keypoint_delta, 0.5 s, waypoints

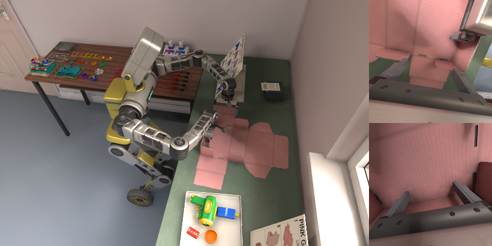R 90 1168 901, 1 100 0, -26 0 -97, 108. L 186 1088 1027, -5 99 -10, -96 -3 26, 110. Base. Camera 1942, -4 75 66, 100 5 0

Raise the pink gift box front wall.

R502455502497504500494498492 L503507500507504500508497501 B500500500
